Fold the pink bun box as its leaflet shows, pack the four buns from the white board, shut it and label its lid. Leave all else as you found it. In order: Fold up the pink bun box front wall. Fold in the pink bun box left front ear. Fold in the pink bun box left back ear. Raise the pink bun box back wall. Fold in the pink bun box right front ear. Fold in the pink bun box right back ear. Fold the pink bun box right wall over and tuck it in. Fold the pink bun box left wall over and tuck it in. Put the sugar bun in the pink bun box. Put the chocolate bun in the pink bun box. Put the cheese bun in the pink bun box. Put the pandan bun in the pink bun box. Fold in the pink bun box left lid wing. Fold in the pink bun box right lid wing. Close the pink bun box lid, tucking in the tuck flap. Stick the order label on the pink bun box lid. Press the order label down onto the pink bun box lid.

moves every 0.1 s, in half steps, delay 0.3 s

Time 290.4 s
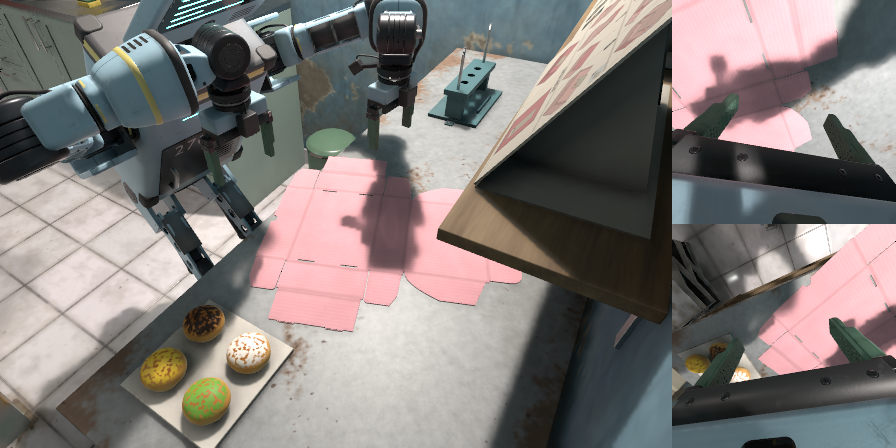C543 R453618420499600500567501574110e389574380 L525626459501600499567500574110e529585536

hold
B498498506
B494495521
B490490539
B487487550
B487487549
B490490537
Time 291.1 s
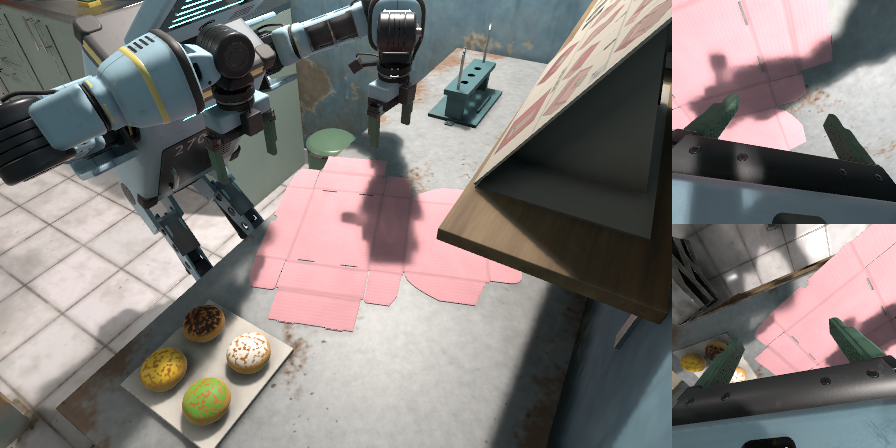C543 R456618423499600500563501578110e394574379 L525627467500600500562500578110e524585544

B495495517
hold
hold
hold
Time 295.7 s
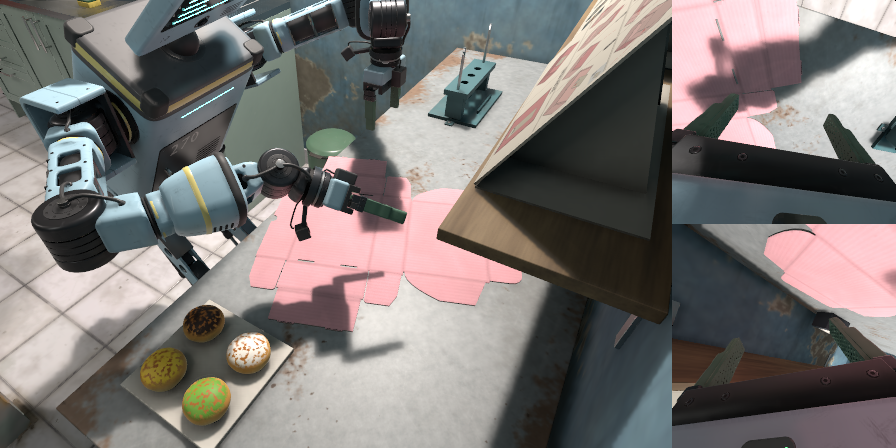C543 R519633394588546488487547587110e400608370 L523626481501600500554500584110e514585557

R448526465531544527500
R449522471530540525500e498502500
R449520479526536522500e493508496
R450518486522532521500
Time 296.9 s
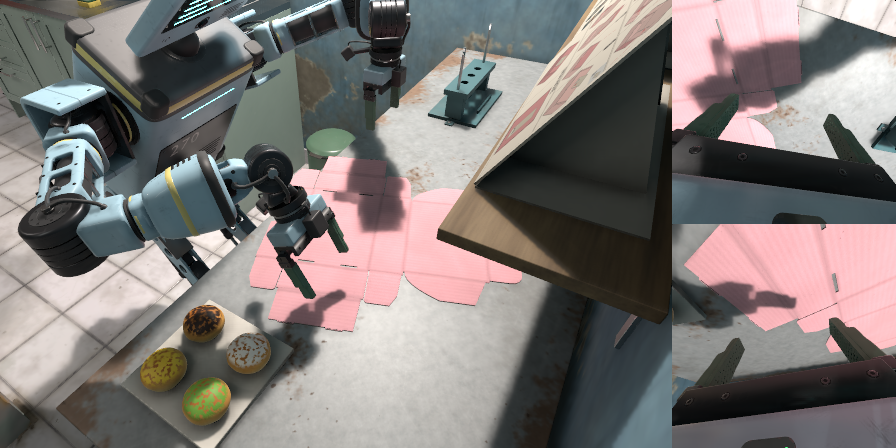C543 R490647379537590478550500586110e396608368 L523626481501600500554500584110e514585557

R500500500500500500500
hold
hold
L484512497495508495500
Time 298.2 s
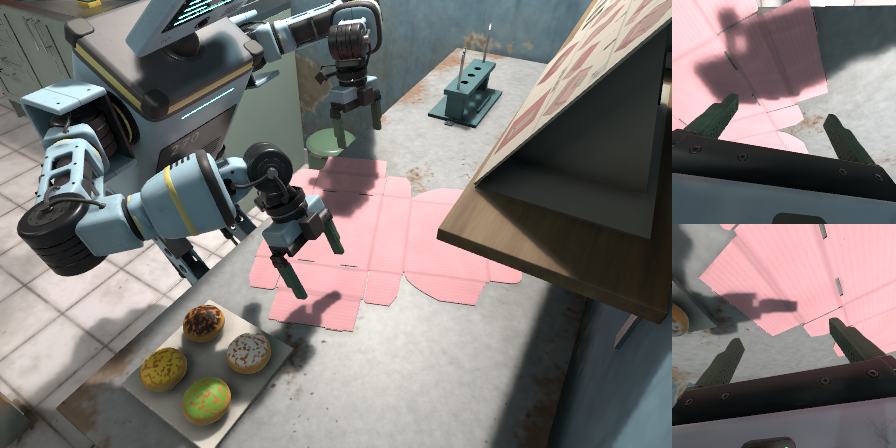C543 R488647378534591478553500585110e396607368 L507640476514597480577502564110e515591564

L481516494493510494500
L494504499498504500500
hold
hold
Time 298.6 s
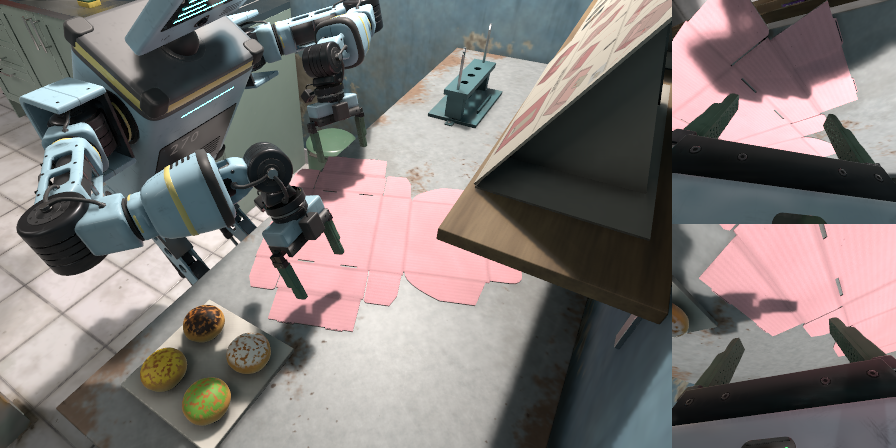C543 R488647379534591478553500585110e396607368 L498647473519593468586500550110e516595564

L500500500
hold
R500518500 L500518500
R500550500 L500550500
R500570500 L500568500
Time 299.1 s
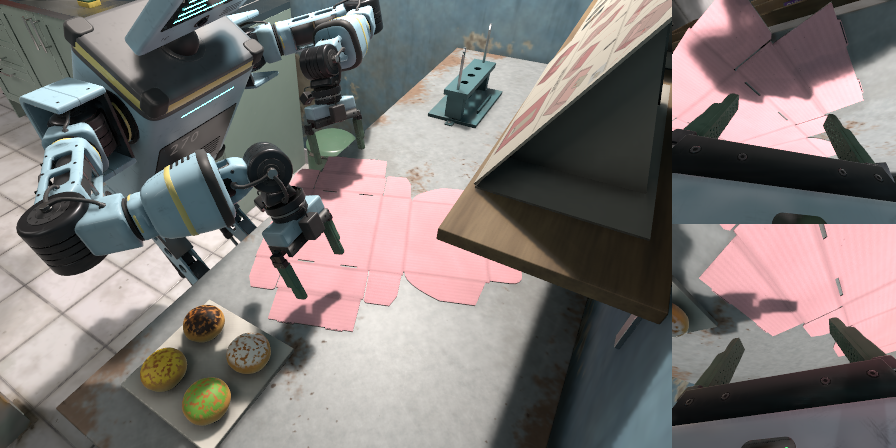C543 R488647378534591478553500585110e396607368 L498647473518593468587500550110e516595564

R500566500 L500564500e505528495
R500552500e500516500 L500552502e503520496
R500542500e496518499 L500542502
R498526502e494516499 L513528499
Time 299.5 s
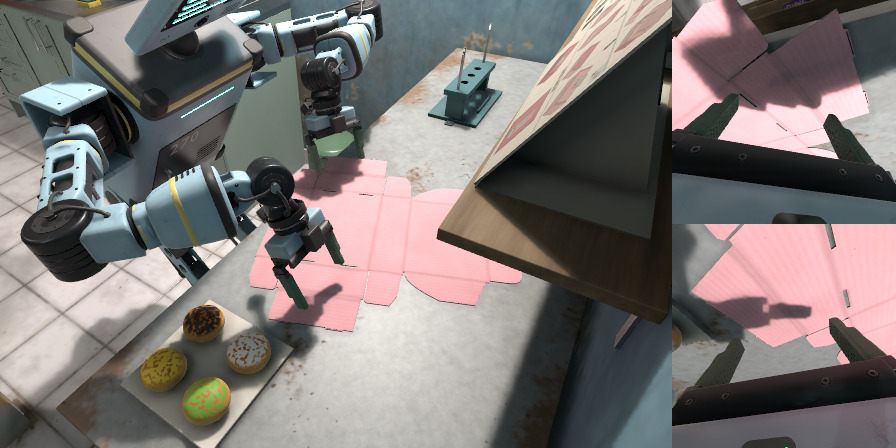C543 R488658379534591478553500585110e396613368 L498658473518593468587500550110e517601563

R489520504e492516498 L533526499
R480520508e483508494 L560526494
R475520511 L584528491
R472520517 L593528486
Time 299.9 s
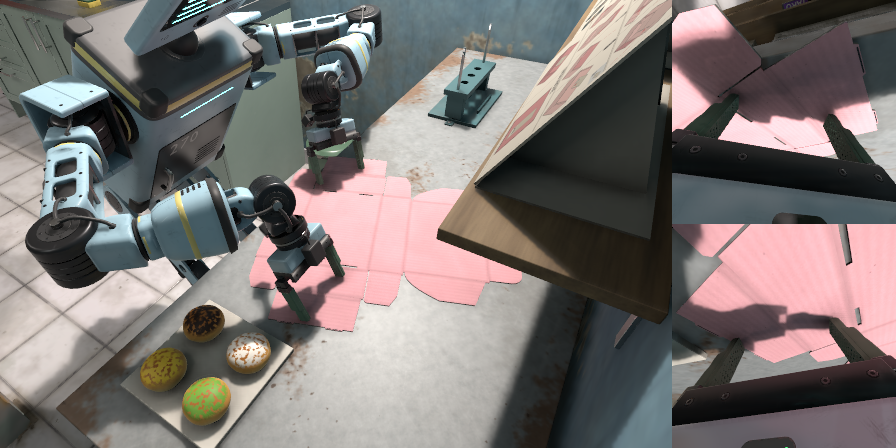C543 R488663379536590477553500585110e395615368 L498662473519592466587500549110e517602564

R474520519 L593528483
R475520523 L592528480
R478522528 L593526476e503510484
R479522530 L589526474e503506474
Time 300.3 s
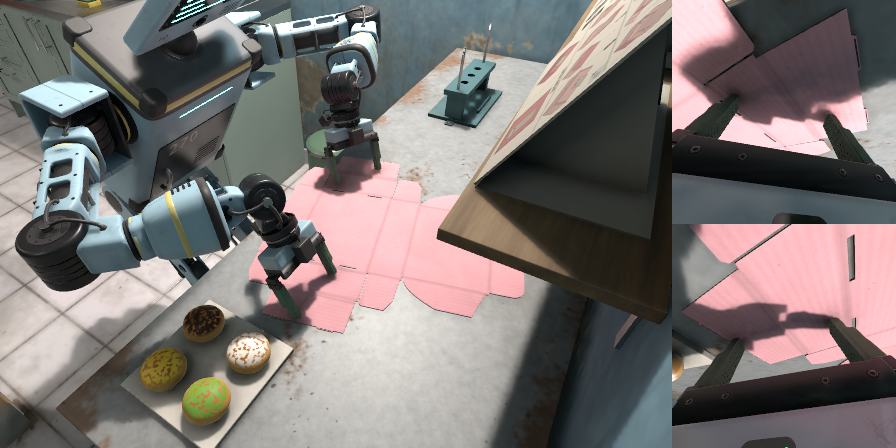C543 R483663381536590477554500584110e391616367 L512662472518593467587500549109e517603565

R481522535 L588526469500498500500
R483522535 L580526470
R487522532 L564526475
R491522525 L549526480
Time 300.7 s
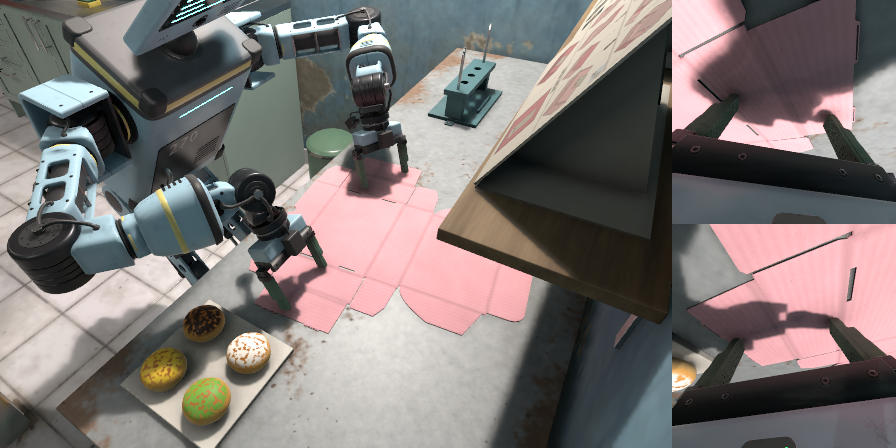C543 R478663386536590477554500584110e389615366 L529662466518593467587500549110e518604561

L529526490
hold
hold
hold
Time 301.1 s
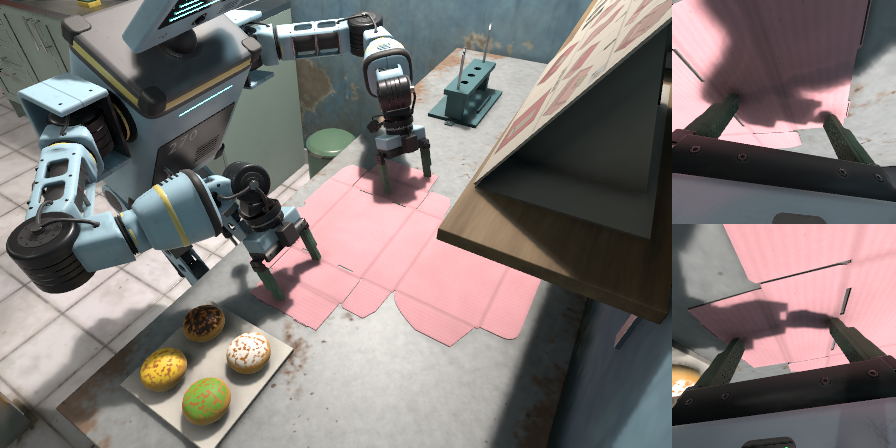C543 R476663391536590476555500584110e390615366 L539662462518593467587500549109e518605556

R499494506 L511498498
R501464506 L511470498500500500500
R509424506503500505500 L505440495504514499500e499466496
R518408512503502505500e531452508 L496426499508528500500
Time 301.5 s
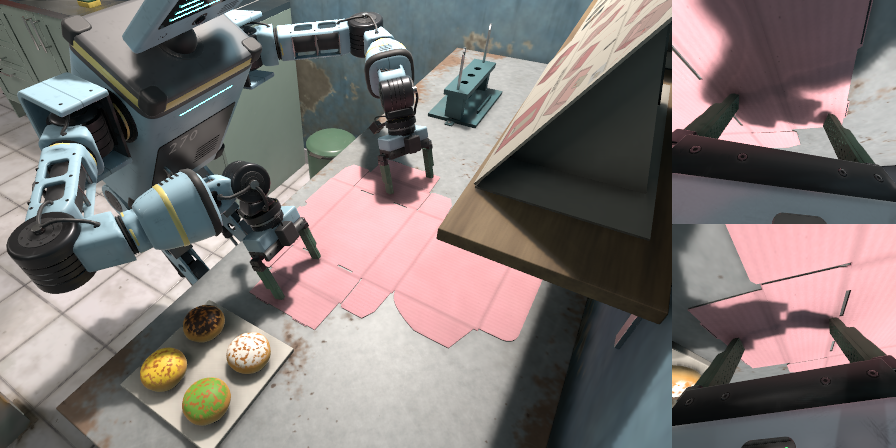C543 R476663392535591478554500584110e390615366 L540662462518593468587500549110e518605556

R545428528503502505500 L492444500512534500500
R579454545503502505500 L488468498513536499500
R593484554503502507500 L476490499515538499500
R593488552503502505500 L462486498514536501500
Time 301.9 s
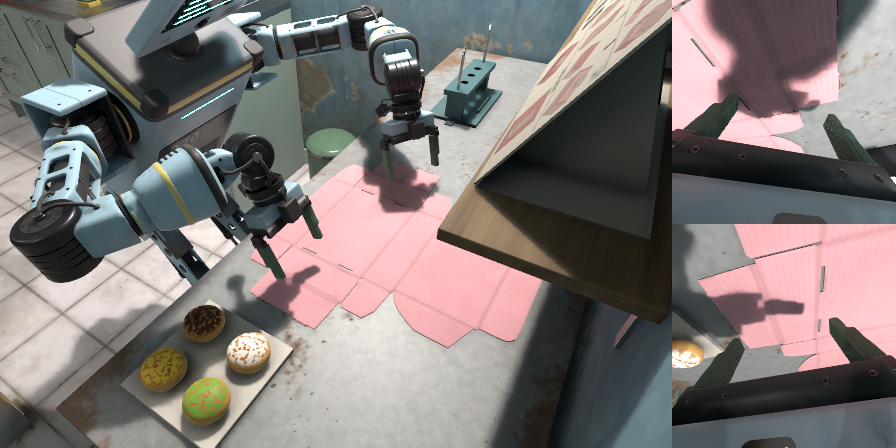C543 R481646395532592479555500584110e397607369 L540649461514594470594497534110e517598554

R579494545 L447486497514536501500
R560498535 L436488495513536499500
R533502519 L426492495513536499500
Re509492508 L415494495514536501500
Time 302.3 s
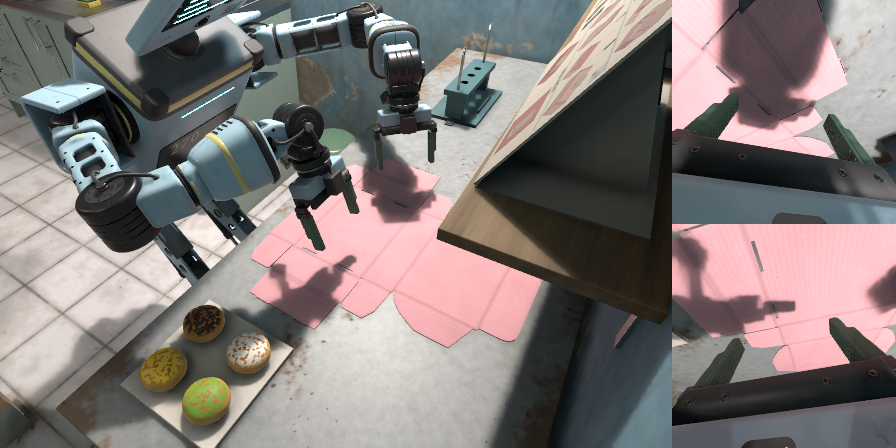C543 R500643406528594481556500583110e418605380 L532646461506597478600495506110e517596550

L404494492514536501500
L395494493514534501500
L391498494512534500500e490482459
L391498494512532500500e487478454
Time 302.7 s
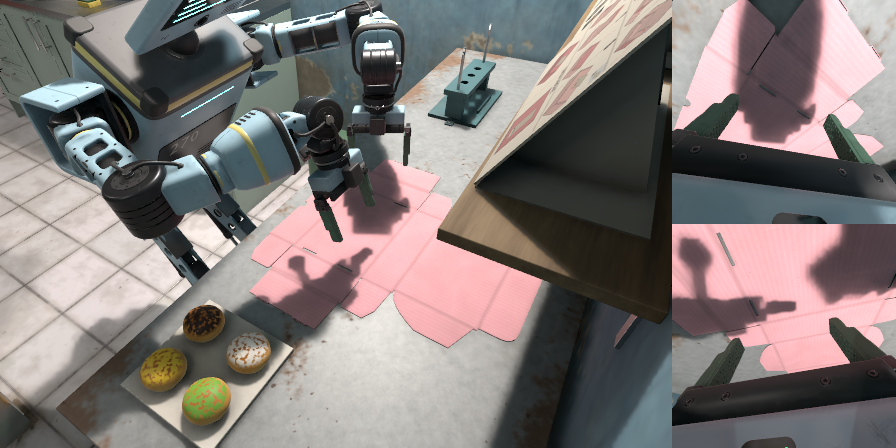C543 R504643408529594481556500583110e421604383 L514645460502599486597495478110e516593545

L389498495512530500500e486482450
L391496492510528500500e483484443
L407500493508522500500e484488450
L429502496506516501500e486492460
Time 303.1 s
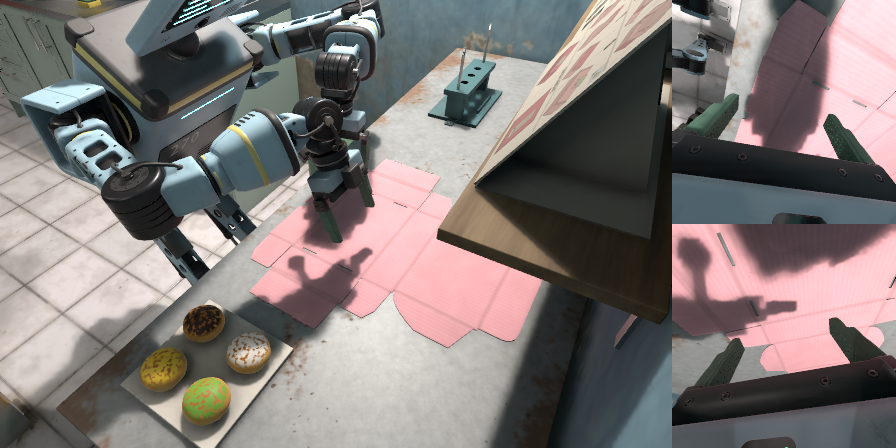C543 R504643408529594481556500583110e421604383 L490644459500600495589497455110e514589536

L462502498504510501500
hold
hold
hold
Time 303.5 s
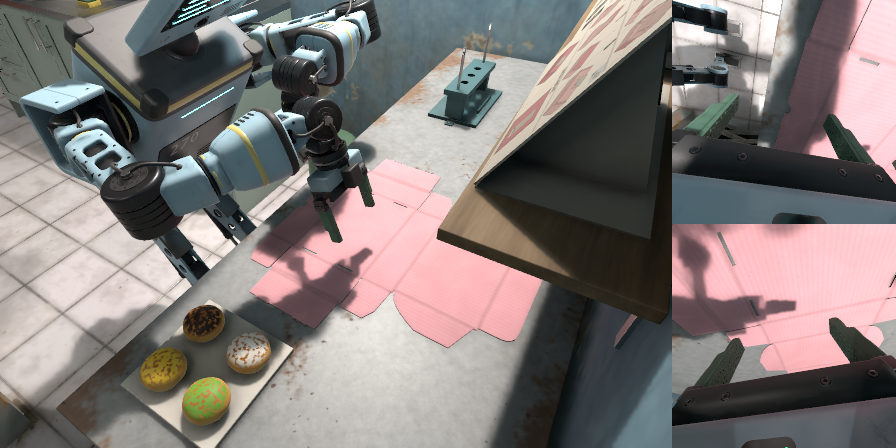C543 R504643408529594481556500583110e421604383 L475644458500600500583500444110e510587527

hold
R504520501 L500514498500500500460
R508542502 L498530498500500500460
R510562500 L498544498500500500460
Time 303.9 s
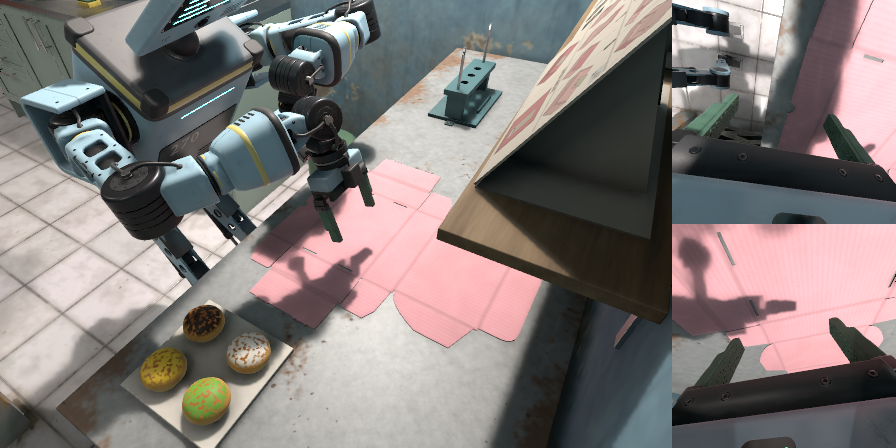C543 R504643408529594481556500583110e421604383 L475644458500600500582500443110e510587527

R510568500e505528503 L499552496500500500460
R510562502 L499554496500500500460
R508548502 L498552498500498500460
R504538501 L498544498500498500460
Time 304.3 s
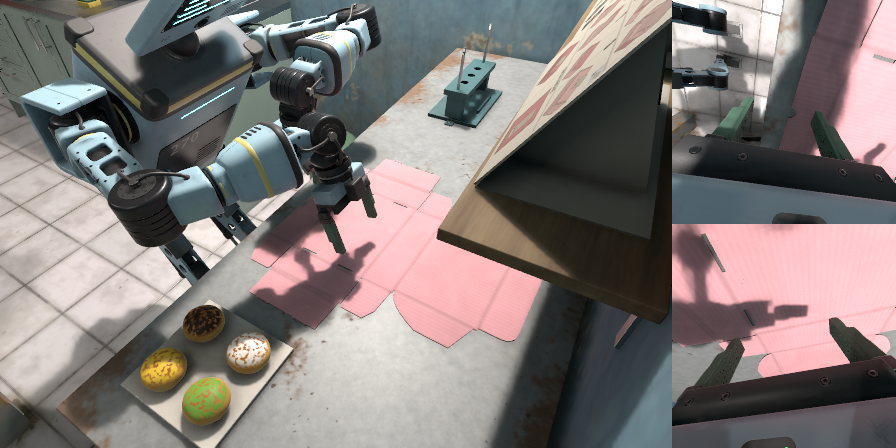C543 R506655408528594481556500583110e422610384 L474653457500600500582500443060e511592525

R500530500 L498536498500500500469
R500524500 L498532498e501510496
R500522500 L500528498
R500524500 L502518498
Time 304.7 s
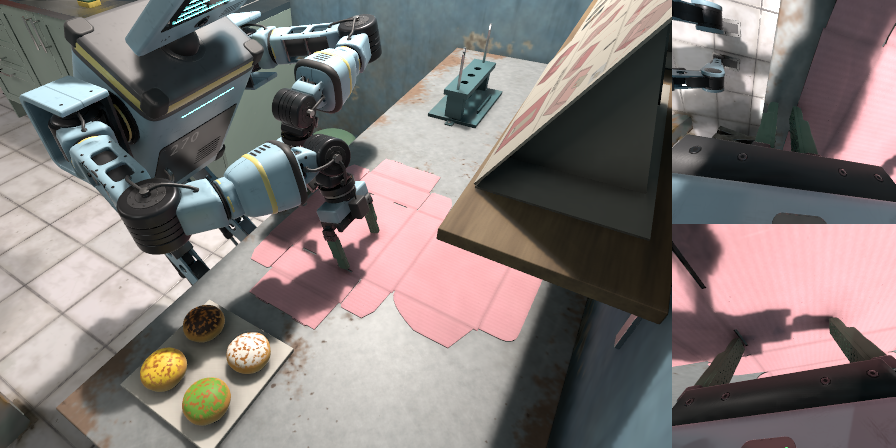C543 R507663408529594481556500583110e423614384 L474662456500600500583500444002e512597524

hold
hold
R500534500 L502508498
R500542500 L505500497
L514498491
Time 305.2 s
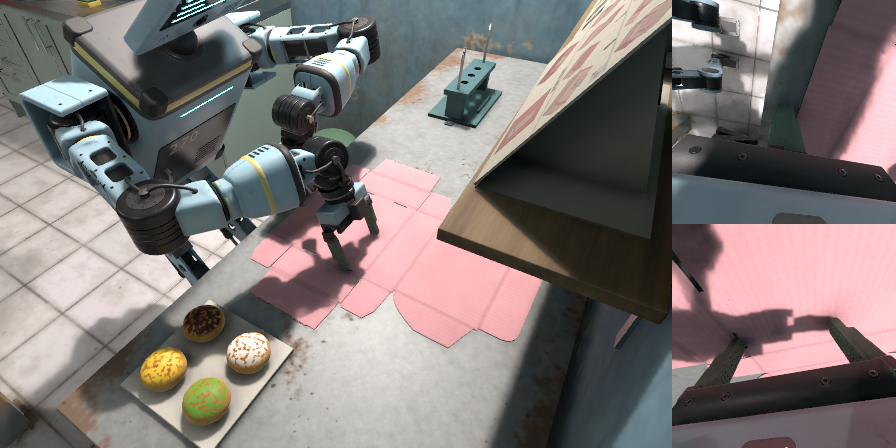C543 R507663408530593480556500583110e422615384 L474664456500600500583499444000e512598523

L521500486
L517502489
hold
hold
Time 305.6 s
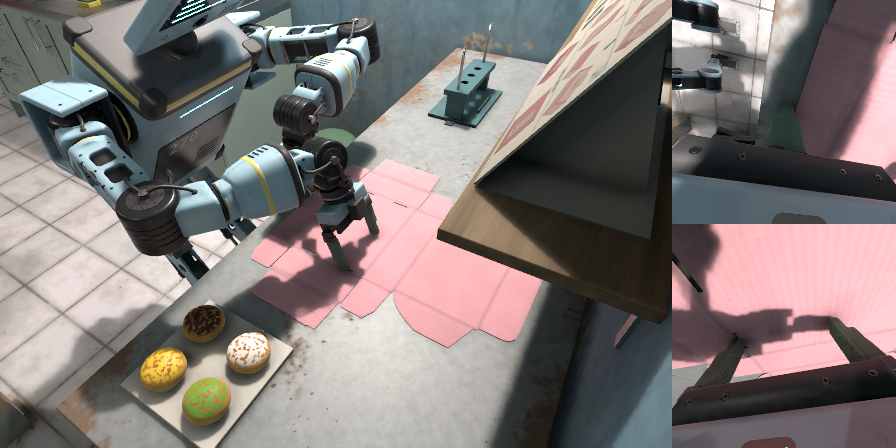C543 R507663408531593480556499583110e422615384 L475664455500600500583500444000e512598523

L511496494
L512490492
L514480491496500497500
L515474489495500495500
R500544500503500507500 L519468486489498494500
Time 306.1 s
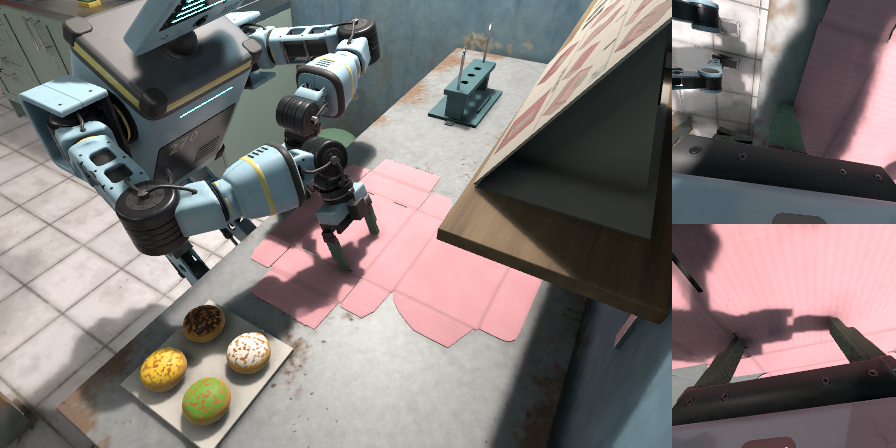C543 R507663408531593480556499583110e422615384 L476663455499600501583501444000e512598523

L524466483483498492500
L531466478479500492500
L538470475478500489500
L546476473476500489500e507484534
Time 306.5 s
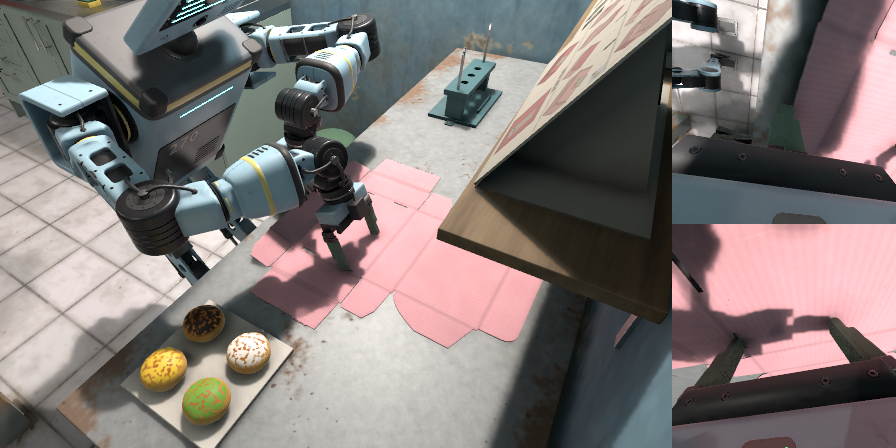C543 R507663408530593480556499583110e423615384 L477658455502600497583497444000e512595525

L556486475475498491500
L566496475477498491500
L574504479481498492500
L570510478483498492500
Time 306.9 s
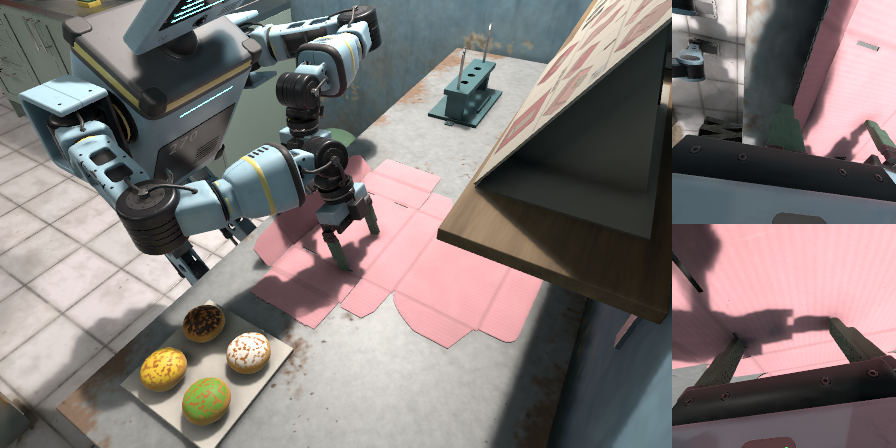C543 R507663408531593480556499583110e423615384 L482651451507598481581483444000e513592531

L562514478485498493500
L553524478489498492500e504512509
L545530479494498491500
L530524486
